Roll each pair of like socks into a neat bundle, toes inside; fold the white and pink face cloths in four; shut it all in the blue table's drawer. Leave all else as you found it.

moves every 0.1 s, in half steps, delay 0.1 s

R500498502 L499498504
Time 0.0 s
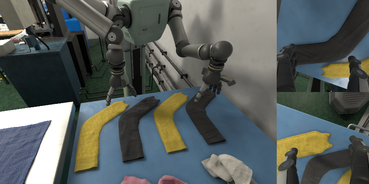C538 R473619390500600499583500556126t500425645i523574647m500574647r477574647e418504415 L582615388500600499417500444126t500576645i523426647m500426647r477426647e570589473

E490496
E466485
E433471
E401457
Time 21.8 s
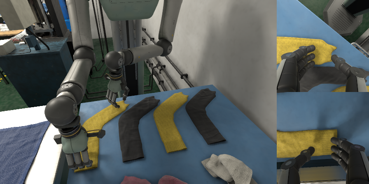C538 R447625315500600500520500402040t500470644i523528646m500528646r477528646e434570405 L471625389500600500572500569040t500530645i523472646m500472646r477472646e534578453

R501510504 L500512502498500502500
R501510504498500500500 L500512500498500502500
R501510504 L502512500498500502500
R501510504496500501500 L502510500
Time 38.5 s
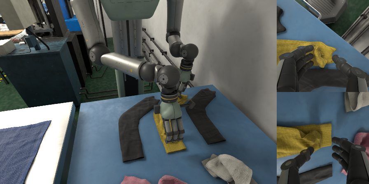C538 R526616334507595468519467407046t500468645i523531647m500531647r477531647e450569409 L555624407496600496572505569047t500533645i523469646m500469646r477469646e555576496

R451456510 L500474502
R442464512 L500484502500500502500
R442466514
R442468514
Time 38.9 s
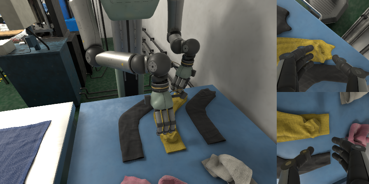C538 R516606336507594468520467408046t500468645i523531647m500531647r477531647e443572412 L555619407495600495572507569047t500533645i523469646m500469646r477469646e556576496

R442466514
R442468512
R446470513
R467480509
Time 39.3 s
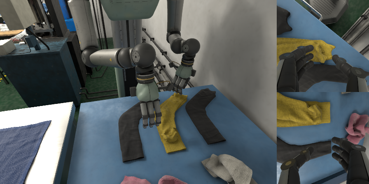C538 R504600338507594468519467408046t500468645i523531647m500531647r477531647e437575417 L555619407495600495572507569047t500533645i523469646m500469646r477469646e556576496

R487492503
hold
hold
hold
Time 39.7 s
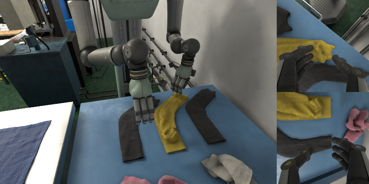C538 R501598339507595468520467407046t500468645i523531647m500531647r477531647e437575418 L555619407495600495572507569047t500533645i523469646m500469646r477469646e556576496

hold
R499498504
hold
hold
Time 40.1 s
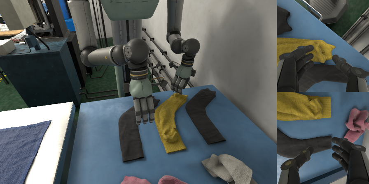C538 R501598339507595468519467407046t500468645i523531647m500531647r477531647e437575418 L555619407495600495572507569047t500533645i523469646m500469646r477469646e556576496

hold
L500508498498500502500t500504500i500496500m500496500r500496500
L503518495495500503500
L503520495495500505500i500497500m500497500
L503522495495500505500
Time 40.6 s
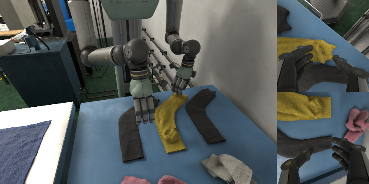C538 R501598339507595468520467407046t500468645i523531647m500531647r477531647e437575418 L556622406493600493572510569052t500535645i523466646m500466646r477466646e549576495

L503522497495500503500
L503522497497500503500
L500522498498500502500
L500520502
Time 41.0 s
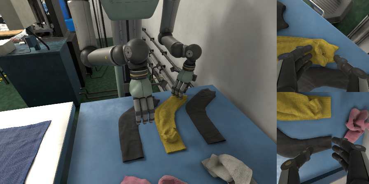C538 R501598339507595468520467407046t500468645i523531647m500531647r477531647e437575418 L557627405489599491571514569054t500536645i523466646m500465646r477466646e539577494

L499512504
hold
L498508502t500501501
hold
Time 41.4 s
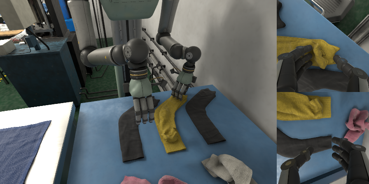C538 R501598339507595468520467407046t500468645i523531647m500531647r477531647e437575418 L557628405491599491572513569052t500535644i523466646m500465646r477466646e540577494

Lt500500501i500501500m500501500r500501500
L496506499t500496501i500505500m500505500r500505500
L494506499t500492501i500508500m500508500r500508500
L495506497t500489501i500511500m500511500r500511500
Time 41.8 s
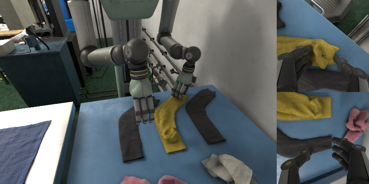C538 R501598339507595468520467407046t500468645i523531647m500531647r477531647e437575418 L557628405491599491572513569051t500536644i523468646m500467646r477468646e541577494

L493508496t500489500i500512500m500512500r500511500
L491508496t500488500i500512500m500512500r500511500
L491506496t500488500i500512500m500512500r500511500
L491506496t500489500i500510500m500510500r500511500
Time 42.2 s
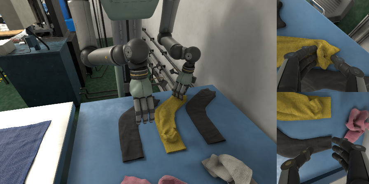C538 R501598339507595468520467407046t500468645i523531647m500531647r477531647e437575418 L556629404491599491572513569028t500526644i523481647m500480647r477480646e541577493

L491504496t500489500i500505500m500505500r500505500
R500498502 L493504496t500497501i500504500m500504500r500504500
L493504496t500497501r500502500
L492502498t500501500i500501500m500501500r500501500
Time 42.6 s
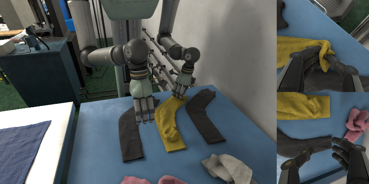C538 R501598339507595468519467407046t500468645i523531647m500531647r477531647e437575418 L555629403490599491571513569011t500516644i523488646m500488646r477488646e540577493

L492504498t500491497i500504499m500504499r500504499
L493504496t500483493i500509497m500509497r500508497
L493502496t500480491i500510496m500510496r500510496
L493500496t500485493
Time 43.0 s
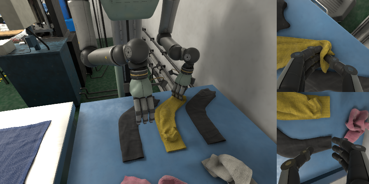C538 R501598339507595468519467407046t500468645i523531647m500531647r477531647e437575418 L554629402490599490572514568003t500511643i523493645m500490646r477493645e540577492

L494500499t500488495i500505498m500508497r500504499
L494500499t500491496i500503499m500507498r500500501
L494500499t500493497i500502500m500506498r500499501
Lt500495498i500501500m500506499r500498501
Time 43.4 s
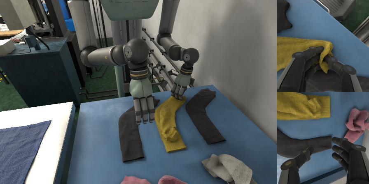C538 R501598339507595468520467407046t500468645i523531647m500531647r477531647e437575418 L553629401490599490572514568003t500510643i523494645m500490646r477496644e540577492

Lt500496499i500501500m500505499r500498501
Lt500497499i500501500m500504499r500497501
Lt500498499i500500501
Lt500499500i500499501m500503500
Lt500500501r500498501
Lm500502499r500498501
Lm500502499
L500502502
Lm500502500r500499501
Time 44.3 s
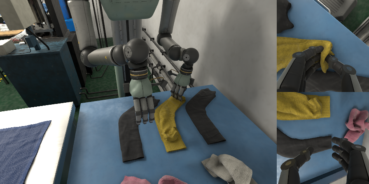C538 R501598339507595468520467407046t500468645i523531647m500531647r477531647e437575418 L552629401490599490571514568005t500512645i523493646m500490647r477492646e540577491

Lt500500499
L497496497502500498500
L493486494508500493500e577502486
L491478494511500488500t500499500e607500478
L491476494511500486500t500499500e601496468
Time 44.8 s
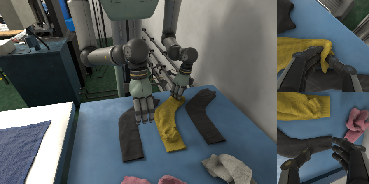C538 R501598339507595468519467407046t500468645i523531647m500531647r477531647e437575418 L551626400495600495572507569005t500513644i523493646m500491647r477492646e554578489

L488480491511500488500e578494459
L484482488509500486500e568494451
L480486488507500485500e552494448
L481490486509500486500
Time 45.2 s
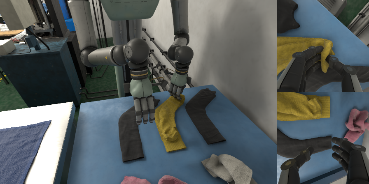C538 R501598339507595468520467407046t500468645i523531647m500531647r477531647e437575418 L549623397506600502572494569005t500513645i523493646m500491647r477492646e570576479

L481496486509500486500
L479500483510502484500
L481504486507502485500
L483510486507500487500
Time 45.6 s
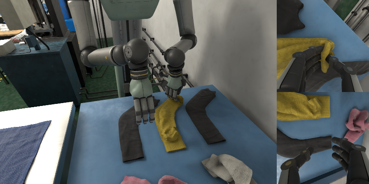C538 R501598339507595468520467407046t500468645i523531647m500531647r477531647e437575418 L545623394518598508571481568005t500513645i523493646m500491647r477492646e574575467

L484514488508500490500
L484516488508500491500
L488512491505500495500
L493506496
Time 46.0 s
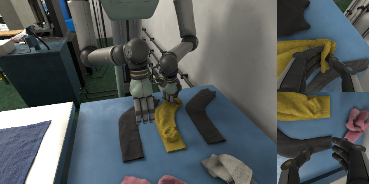C538 R501598339507595468520467407046t500468645i523531647m500531647r477531647e437575418 L542626391525596514569473567005t500514645i523493646m500491647r477492646e572575460

hold
hold
hold
hold
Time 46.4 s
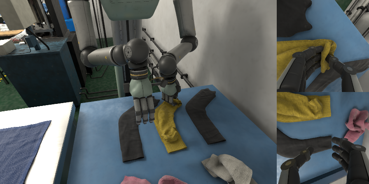C538 R501598339507595468520467407046t500468645i523531647m500531647r477531647e437575418 L542627391524596514570473567005t500514645i523493646m500491647r477492646e572575460

L500498502
Lt500499500i500499500m500501500
L505494507497500505500t500505501i500493501m500494501r500493501
L508490510493500513500t500516501i500483501m500484501r500483501
L508486510488498516500t500523500i500478500m500475499r500477500
L507482508488498516500i500483500r500482500
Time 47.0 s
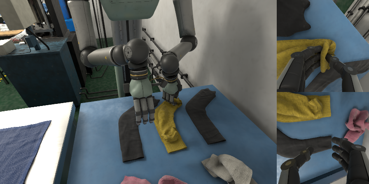C538 R501598339507595468520468407046t500468645i523531647m500531647r477531647e437575418 L543625392518598511571479567021t500521646i523483647m500482648r477483647e572576466

L505480507489500514500t500513499i500484499m500486499r500485499
L503482505489500514500t500507499
L501486504489500514500m500497500
L501490506489500514500
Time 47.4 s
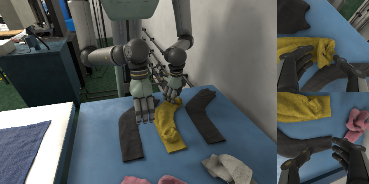C538 R501598339507595468520468407046t500468645i523531647m500531647r477531647e437575418 L544622393507600502572494569054t500537645i523465646m500465647r477465647e568577475

L503492507489500514500
L503490507487500514500
L503490505487500514500
L503492505489500514500
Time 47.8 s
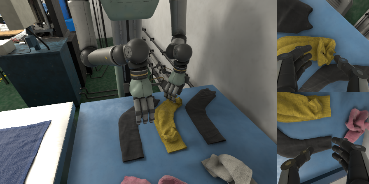C538 R501598339507595468520467407046t500468645i523531647m500531647r477531647e437575418 L545620394496600493572508569056t500538645i523464646m500464647r477464646e558578484

L503492505489500514500
L503492505487500512500
L505492507487500512500
L505492507489500514500
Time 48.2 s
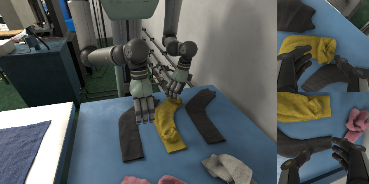C538 R501598339507595468520468407046t500468645i523531647m500531647r477531647e437575418 L546618394485598484571521568056t500538645i523464646m500464647r477464646e541578488

L503492505489500514500
L503492505489500512500
L500498502500500500500
hold
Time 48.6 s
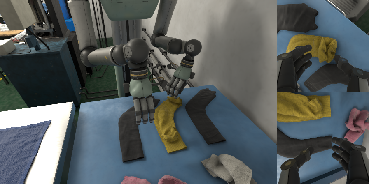C538 R501598339507595468520467407046t500468645i523531647m500531647r477531647e437575418 L546617395476594477568533566056t500538645i523464646m500464647r477464646e529577487

hold
hold
hold
L500500502500500498500
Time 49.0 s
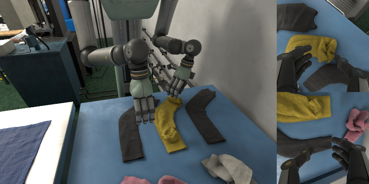C538 R501598339507595468520467407046t500468645i523531647m500531647r477531647e437575418 L546617395478595479569530566056t500538645i523464646m500464647r477464646e531577487

L510502512506500493500
L522504523513500488500
L527504528515500485500
L527504528514500484500
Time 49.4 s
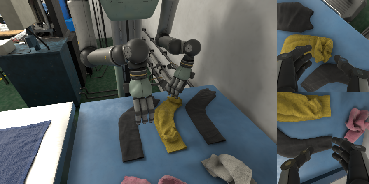C538 R501598339507595468519467407046t500468645i523531647m500531647r477531647e437575418 L549618398485598485570521568056t500538645i523464646m500464647r477464646e544578491

L527504528514500484500
L527504528515500485500
L527504526515502485500
L525508526515502485500
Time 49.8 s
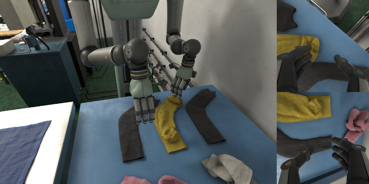C538 R501598339507595468520467407046t500468645i523531647m500531647r477531647e437575418 L556619404496600496572505569056t500538645i523464646m500464647r477464646e560576492

L516518520511500488500
L508526510506500493500
L501536504
L496536501
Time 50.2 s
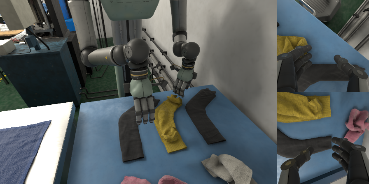C538 R501598339507595468520467407046t500468645i523531647m500531647r477531647e437575418 L560624407504600503572495569056t500538645i523464646m500464647r477464646e564575492

L491524496
L486506489
L484496486
L484492486
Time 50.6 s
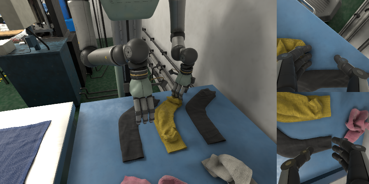C538 R501598339507595468520467407046t500468645i523531647m500531647r477531647e437575418 L557628406504600503572495569056t500538645i523464646m500464647r477464646e563576491

L484492488
L486492489
L486490491
L484490490
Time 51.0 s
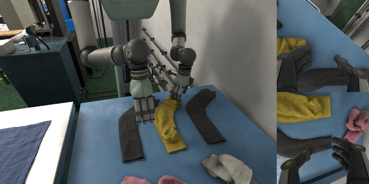C538 R501598339507595468520467407046t500468645i523531647m500531647r477531647e437575418 L555627403504600503573495569056t500538645i523464646m500464647r477464646e564576487

L484492486
L484494486e507502477
L484496488
L486498489
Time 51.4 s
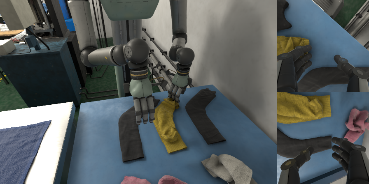C538 R501598339507595468520467407046t500468645i523531647m500531647r477531647e437575418 L551626400504600503572495569056t500538645i523464646m500464647r477464646e565577483

L484498488
L484498488
L484500486
L484502486
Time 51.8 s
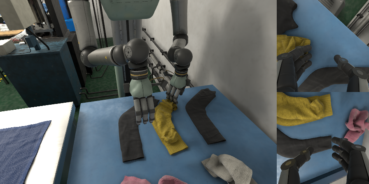C538 R501598339507595468520467407046t500468645i523531647m500531647r477531647e437575418 L548625397504600503572495569056t500538645i523464646m500464647r477464646e564577480

L484502488
L482502488
L484502488
L486502489
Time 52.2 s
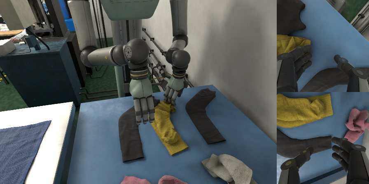C538 R501598339507595468520467407046t500468645i523531647m500531647r477531647e437575418 L545626394504600503572495569056t500538645i523464646m500464647r477464646e563578477

L491500494
hold
hold
hold
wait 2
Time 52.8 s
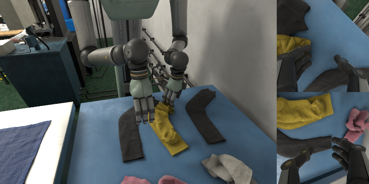C538 R501598339507595468520467407046t500468645i523531647m500531647r477531647e437575418 L544627392504600503572495569056t500538645i523464646m500464647r477464646e563578476

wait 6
R500494502 L500494502
R500480502e502482498 L500480502e501482496
R500462502e502464498 L500464502e501464496
R498452502e502454498 L500452502e499456496
R497452503e502456498 L500452502e501458496
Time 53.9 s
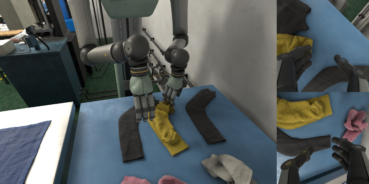C538 R501592339507595468519467407046t500468645i523531647m500531647r477531647e437569418 L544621392504600503573495569056t500538645i523464646m500464647r477464646e563572475

R498456502e502458498 L500458502e498458498
R500470502e500464500 L498470502e494464499
Le494482499
hold
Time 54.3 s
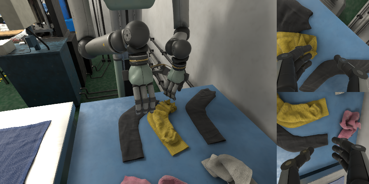C538 R501585339507595468520467407046t500468645i523531647m500531647r477531647e437562418 L544613392504600503572495569056t500538645i523464646m500464647r477464646e563565475

L500500502
hold
hold
hold
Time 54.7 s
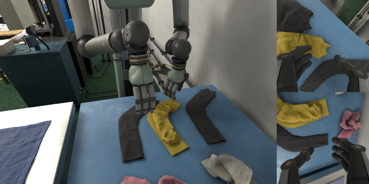C538 R501585339507595468520467407046t500468645i523531647m500531647r477531647e437562418 L544614392504600503572495569056t500538645i523464646m500464647r477464646e563565475

hold
R515512495498496500500
R535526491496494499500
R543532489494492499500
R543530489495492497500
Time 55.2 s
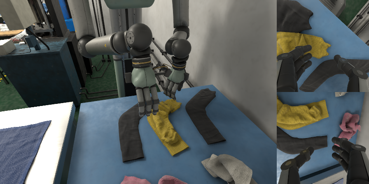C538 R506589338508594467522466409046t500468645i523531647m500531647r477531647e438561416 L544614393504600503572495569056t500538645i523464646m500464647r477464646e563565475

R543532491495492497500
R540530492492494498500
R541530490492494498500
R539532490495492497500
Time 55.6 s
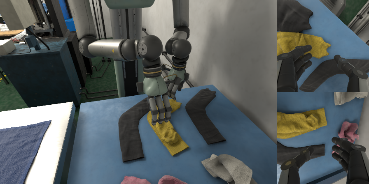C538 R516596335511592463527461412046t500468645i523531647m500531647r477531647e440560413 L544614393504600503572495569056t500538645i523464646m500464647r477464646e563565475

R541532488495492497500
R541530490495492497500
R543530491494492499500
R537528491494494499500
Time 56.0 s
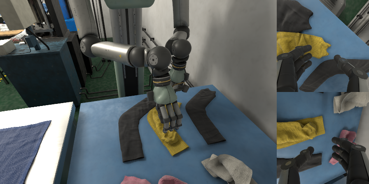C538 R525603332515591460531458415046t500468645i523531647m500531647r477531647e445558410 L544614392504600503572495569056t500538645i523464646m500464647r477464646e563565475

R524516495497496497500
hold
hold
hold
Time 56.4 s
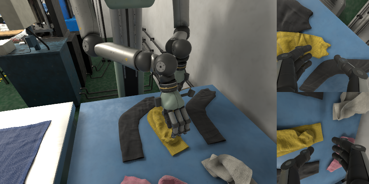C538 R530607331516590459533456416046t500468645i523531647m500531647r477531647e447557409 L544614392504600503572495569056t500538645i523464646m500464647r477464646e563565476

hold
hold
R497510503 L489504496t500497500i500503500m500504500r500503500
R499520506500502500500 L480508490498498502500t500495500i500505500m500505500r500505500
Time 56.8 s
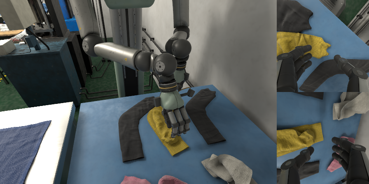C538 R530607331517590459533456417046t500468645i523531647m500531647r477531647e447557409 L544614392504600503572495569056t500538645i523464646m500464647r477464646e563565475

R498522508 L474510486m500505500
R498520508500502500500 L474508488498500502500t500499500i500501500m500501500r500500501
R498522508 L476510489497500503500t500494499i500503500m500504500r500503500
R500522508500502500500 L476510489497500503500t500499500i500501500m500502500r500501500
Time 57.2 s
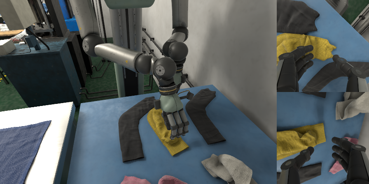C538 R529612332516590459532456416046t500468645i523531647m500531647r477531647e447557409 L539616389502600502572497569048t500534645i523468646m500468647r477467647e559566473

R500522508 L474510488t500496500i500502500r500502500
R498522508500502500500 L476510487498500502500t500490498i500505499m500505499r500506499
R499522506 L480514490t500499500i500501500m500499500r500501500
R499520504 L485518493t500501500m500499500
